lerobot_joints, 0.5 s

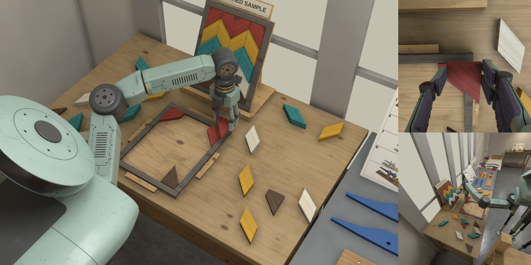R joints -41 109 85 82 72 97 -42, 790 -20 931, 0 0 -100, -2 -100 0, 54. Torso joints 588. Base. Camera -202 -659 2177, 54 40 -74, 57 -82 -3
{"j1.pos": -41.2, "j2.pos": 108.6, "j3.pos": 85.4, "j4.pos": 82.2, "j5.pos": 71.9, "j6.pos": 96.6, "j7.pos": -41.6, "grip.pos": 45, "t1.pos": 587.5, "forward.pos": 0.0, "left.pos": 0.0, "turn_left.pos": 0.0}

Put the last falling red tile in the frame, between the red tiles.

{"j1.pos": -55.3, "j2.pos": 106.2, "j3.pos": 85.5, "j4.pos": 85.2, "j5.pos": 74.1, "j6.pos": 95.7, "j7.pos": -31.0, "grip.pos": 41, "t1.pos": 587.6, "forward.pos": 0.0, "left.pos": 0.1, "turn_left.pos": 0.0}
